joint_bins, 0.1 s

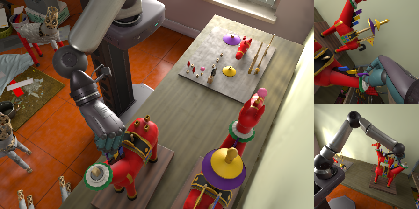R joints 27 42 -48 87 92 54 -132, 464 -488 1080, 19 -47 -86, 98 18 11, 0, tips 15 40 124, 16 56 126, 7 45 64, -10 43 56, -22 42 51. Torso joints 717. Base. Camera 734 -622 1672, -37 45 -81, 77 63 0

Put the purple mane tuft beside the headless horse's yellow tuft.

128 129 129 129 129 128 126 0 128 128 128 128 128 128 128 128 128 128 128 128 128 128 128 128 128 128 128
